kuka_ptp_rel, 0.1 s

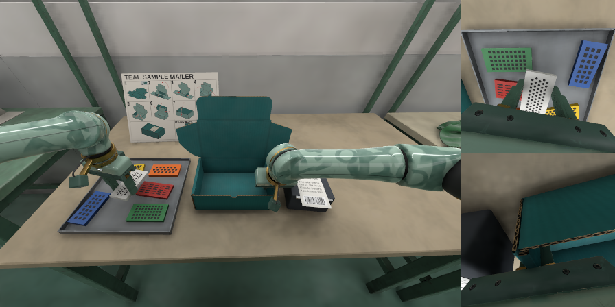R joints 97 34 -103 107 80 -85 107, 554 -127 823, 41 0 -91, 0 100 0, 9. L joints 110 59 -107 103 120 -94 58, 507 320 872, 1 0 -100, 24 97 0, 54. Torso joints 240. Base. Head 0 41. Camera 193 0 1282, 76 0 -65, 0 -100 0

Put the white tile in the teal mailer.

R: GRIP(0.0)
L: PTP_REL {A1 0.25, A2 -1.83, A3 1.05, A4 0.45, A5 1.04, A6 -1.26, A7 -3.69}
L: GRIP(44.0)
